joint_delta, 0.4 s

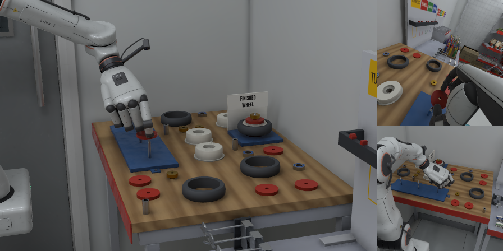R joints -10 -11 127 -66 75 104, 502 -73 89, 28 0 -96, 1 -100 0, 27, tips 24 33 156, 24 98 157, 9 64 89, -14 61 79, -31 59 72. Torso joints 383. Base. Camera 219 -1579 590, 24 92 -30, 97 -26 -2

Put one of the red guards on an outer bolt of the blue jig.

R458531477491527527485t500508498i501492497m500500500r500500500l501500500
